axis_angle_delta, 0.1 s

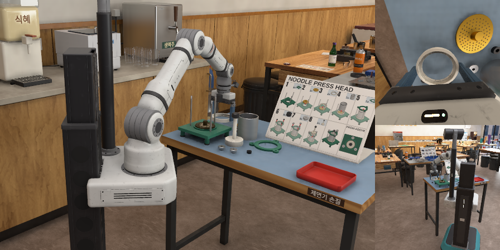R 437 522 46, -1 -1 -100, 67 -74 0, 103. Base. Camera 49 -1415 656, 11 94 -32, 99 -11 3

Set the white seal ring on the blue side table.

position: 0.1 0.2 -2.5; rotation: 0.64 -0.76 -0.03 0.4; gripper: 9.3
base: 0.0 0.0 0.0
